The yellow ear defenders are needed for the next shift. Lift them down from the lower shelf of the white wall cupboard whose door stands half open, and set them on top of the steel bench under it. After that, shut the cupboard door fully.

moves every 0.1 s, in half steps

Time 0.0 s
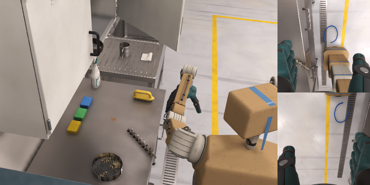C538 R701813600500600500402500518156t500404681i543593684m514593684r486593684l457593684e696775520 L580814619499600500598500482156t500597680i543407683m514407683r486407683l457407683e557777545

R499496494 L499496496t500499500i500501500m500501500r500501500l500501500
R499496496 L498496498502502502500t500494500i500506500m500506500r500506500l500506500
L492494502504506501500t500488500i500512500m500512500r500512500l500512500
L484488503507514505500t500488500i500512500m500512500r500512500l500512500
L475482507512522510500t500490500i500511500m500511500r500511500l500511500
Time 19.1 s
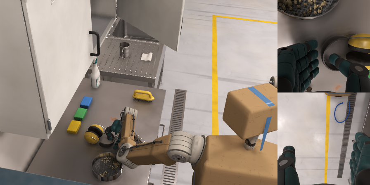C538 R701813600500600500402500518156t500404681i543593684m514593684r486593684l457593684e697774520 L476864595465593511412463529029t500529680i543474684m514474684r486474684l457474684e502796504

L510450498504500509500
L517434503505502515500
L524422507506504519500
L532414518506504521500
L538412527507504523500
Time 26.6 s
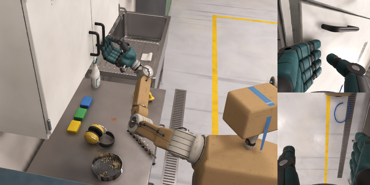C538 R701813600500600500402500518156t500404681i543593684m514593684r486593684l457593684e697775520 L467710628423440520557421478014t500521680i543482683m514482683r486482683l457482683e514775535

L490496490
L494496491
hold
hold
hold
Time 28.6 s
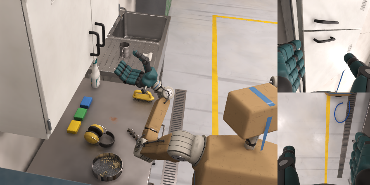C538 R701813600500600500402500518156t500404681i543593684m514593684r486593684l457593684e696774521 L496723601423440520557420478120t500574681i543428684m514428684r486428684l457428684e521800517

Lt500521500i500481500m500481500r500481500l500481500
Lt500520500i500486501m500486501r500486501l500486501
hold
L505496495i500493499m500493499r500493499l500493499
hold
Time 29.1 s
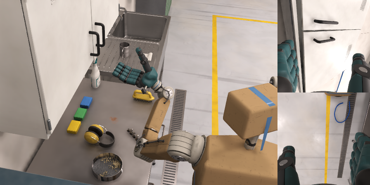C538 R701813600500600500402500518156t500404681i543593684m514593684r486593684l457593684e696775520 L496723601423440520557421478156t500596681i543409684m514409684r486409684l457409684e522800517

hold
hold
hold
hold
L503496495
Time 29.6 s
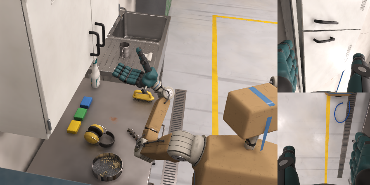C538 R701813600500600500402500518156t500404681i543593684m514593684r486593684l457593684e696775520 L496723601423440520557421478156t500597681i543407683m514407683r486407683l457407683e522800517

hold
hold
hold
hold
hold
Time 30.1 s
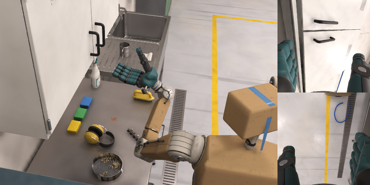C538 R701813600500600500402500518156t500404681i543593684m514593684r486593684l457593684e696775520 L496723600423440520557421478156t500597681i543407683m514407683r486407683l457407683e522800517

done
